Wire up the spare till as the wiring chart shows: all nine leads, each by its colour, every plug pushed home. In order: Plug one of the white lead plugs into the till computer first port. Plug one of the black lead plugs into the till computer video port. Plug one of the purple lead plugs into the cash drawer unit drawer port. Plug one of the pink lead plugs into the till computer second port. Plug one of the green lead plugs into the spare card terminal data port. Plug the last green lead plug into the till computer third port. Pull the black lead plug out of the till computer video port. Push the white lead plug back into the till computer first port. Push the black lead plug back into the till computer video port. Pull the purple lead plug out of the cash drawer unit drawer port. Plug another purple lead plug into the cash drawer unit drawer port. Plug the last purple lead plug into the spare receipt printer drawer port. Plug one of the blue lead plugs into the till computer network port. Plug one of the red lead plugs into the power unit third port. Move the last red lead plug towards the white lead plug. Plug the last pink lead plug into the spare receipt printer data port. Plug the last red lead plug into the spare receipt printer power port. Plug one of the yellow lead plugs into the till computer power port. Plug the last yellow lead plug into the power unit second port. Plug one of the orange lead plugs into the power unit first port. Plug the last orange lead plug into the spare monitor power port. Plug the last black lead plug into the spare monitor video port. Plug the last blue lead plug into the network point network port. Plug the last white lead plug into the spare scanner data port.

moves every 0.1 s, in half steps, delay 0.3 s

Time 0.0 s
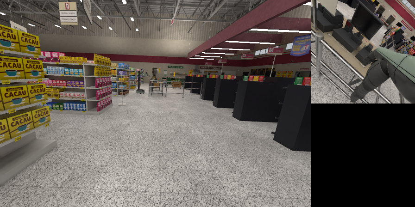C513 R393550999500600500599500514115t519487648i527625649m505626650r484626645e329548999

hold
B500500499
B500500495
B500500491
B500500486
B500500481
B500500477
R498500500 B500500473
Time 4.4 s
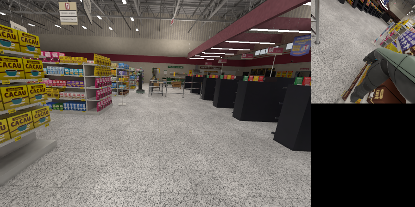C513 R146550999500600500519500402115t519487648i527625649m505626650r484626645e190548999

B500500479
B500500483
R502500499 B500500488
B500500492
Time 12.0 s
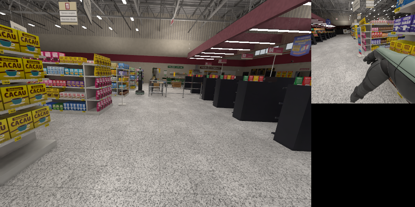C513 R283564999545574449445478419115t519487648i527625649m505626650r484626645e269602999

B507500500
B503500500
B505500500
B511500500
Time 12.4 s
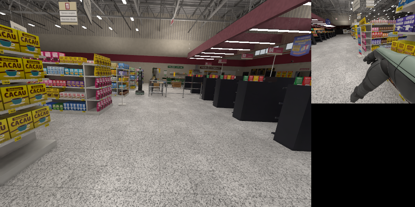C513 R283564999545574449445478419115t519487648i527625649m505626650r484626645e269602999

B518500500
B524500500
B529500500
B534500499
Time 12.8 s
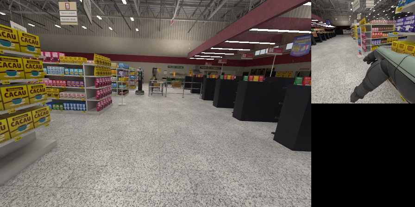C513 R283564999545573449445477420115t519487648i527625649m505626650r484626645e269602999

B540500499
B545500499
B549500499
B552500499
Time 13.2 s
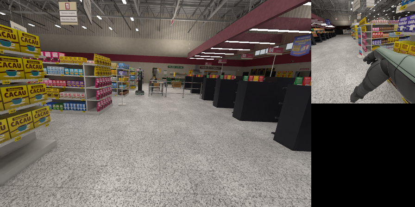C513 R283564999545574449445478420115t519487648i527625649m505626650r484626645e270602999

B555500499
B558500499
B561500499
B562500499
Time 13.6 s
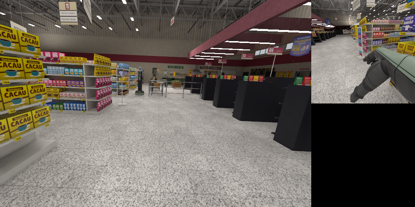C513 R283564999544574449445478420115t519487648i527625649m505626650r484626645e270602999

B563500499
B564500499
B563500499
B563500499
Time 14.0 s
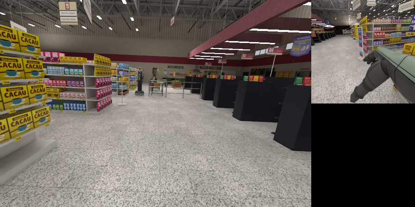C513 R283564999544574449445478420115t519487648i527625649m505626650r484626645e271602999

B562500499
B559500499
B556500499
B554500499
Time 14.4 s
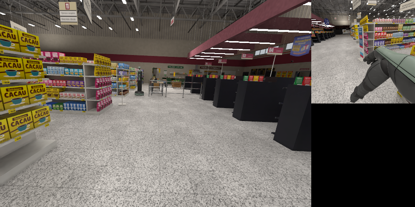C513 R284564999544574449444478420115t519487648i527625649m505626650r484626645e271602999

B550500499
B546500499
B542500499
B537500499
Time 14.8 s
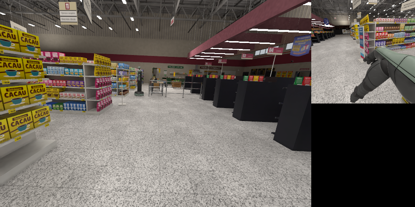C513 R284564999544574449444478420115t519487648i527625649m505626650r484626645e271602999

B532500500
B526500500
B520500500
B514500500
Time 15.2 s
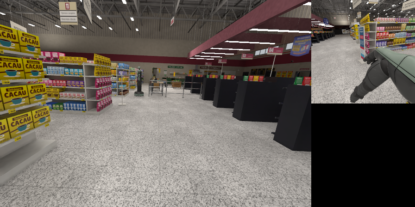C513 R284564999544574449444478420115t519487648i527625649m505626650r484626645e272602999

B509500500
hold
B504500501
B509500503
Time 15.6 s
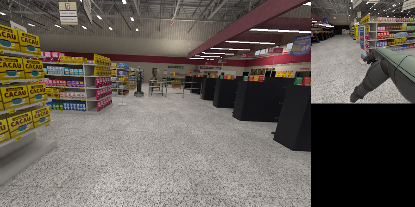C513 R284564999544574449444478420115t519487648i527625649m505626650r484626645e272602999

B516500504
B521500505
B527500506
B533500507
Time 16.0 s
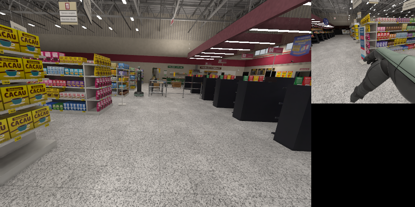C513 R284564999544573448444477420115t519487648i527625649m505626650r484626645e272602999

B538500508
B542500509
B546500511
B550500512
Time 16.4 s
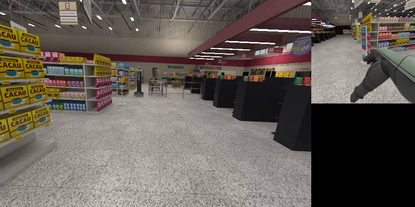C513 R287564999545574449445478419115t519487648i527625649m505626650r484626645e273602999

B554501513
B557501513
B559500512
B561500512
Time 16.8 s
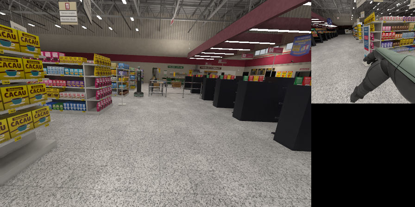C513 R292564999546574451448478418115t519487648i527625649m505626650r484626645e275602999

B563501515
B564501515
B564501514
B563501514
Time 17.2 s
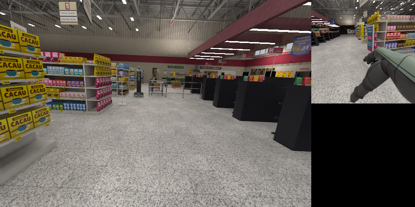C513 R300564999548574453451478416115t519487648i527625649m505626650r484626645e279602999

B562501513
B561501512
B560501513
B557501512
